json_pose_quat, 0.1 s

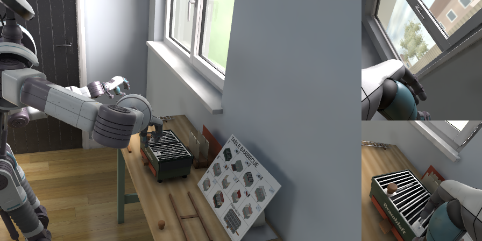R 582 -149 198, 1 0 -100, 92 40 1, 25, tips 21 26 153, 22 90 154, 9 54 92. L 649 550 184, 60 41 -69, -56 -40 -73, 24, tips 22 -36 153, 30 -80 155, 6 -81 155. Base. Camera 43 -1601 1053, 38 82 -43, 92 -39 7
{"right": {"position": [0.582, -0.149, 0.198], "rotation": [0.003, 0.546, 0.838, 0.003], "gripper": 0.025, "thumb": [0.021, 0.026, 0.153], "index": [0.022, 0.090, 0.154], "middle": [0.009, 0.054, 0.092]}, "left": {"position": [0.649, 0.550, 0.184], "rotation": [0.348, -0.815, 0.424, -0.189], "gripper": 0.024, "thumb": [0.022, -0.036, 0.153], "index": [0.030, -0.080, 0.155], "middle": [0.006, -0.081, 0.155]}, "base": [0.000, 0.000, 0.000]}

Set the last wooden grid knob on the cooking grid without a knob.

{"right": {"position": [0.569, -0.201, 0.187], "rotation": [-0.004, 0.506, 0.863, 0.003], "gripper": 0.026, "thumb": [0.021, 0.027, 0.153]}, "left": {"rotation": [0.349, -0.815, 0.423, -0.188], "index": [0.030, -0.081, 0.154]}}
